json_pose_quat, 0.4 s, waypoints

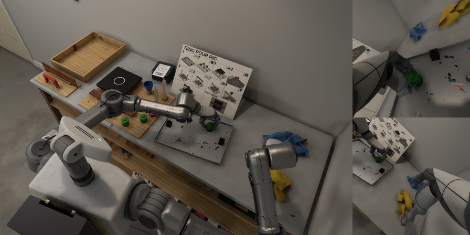R 396 -555 1124, 0 0 -100, 100 0 0, 104, tips 9 -10 133, 26 112 135, 7 113 135, -11 43 72. L 665 -282 895, 6 -13 -99, -44 88 -14, 34, tips 14 -25 134, 26 -77 135, 6 -75 135, -11 -47 60. Base. Camera -206 -425 2002, 60 23 -77, 35 -94 0
{"right": {"position": [0.396, -0.555, 1.124], "rotation": [0.001, -0.707, -0.707, 0.000], "gripper": 0.104, "thumb": [0.009, -0.010, 0.133], "index": [0.026, 0.112, 0.135], "middle": [0.007, 0.113, 0.135], "ring": [-0.011, 0.043, 0.072]}, "left": {"position": [0.665, -0.282, 0.895], "rotation": [0.013, -0.230, 0.971, -0.070], "gripper": 0.034, "thumb": [0.014, -0.025, 0.134], "index": [0.026, -0.077, 0.135], "middle": [0.006, -0.075, 0.135], "ring": [-0.011, -0.047, 0.060]}, "base": [0.000, 0.000, 0.000]}

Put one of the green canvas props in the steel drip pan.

{"right": {"position": [0.397, -0.555, 1.124]}, "left": {"position": [0.665, -0.281, 0.892], "rotation": [0.013, -0.230, 0.970, -0.070], "gripper": 0.038, "thumb": [0.014, -0.024, 0.133], "index": [0.025, -0.079, 0.135], "middle": [0.006, -0.077, 0.135]}}
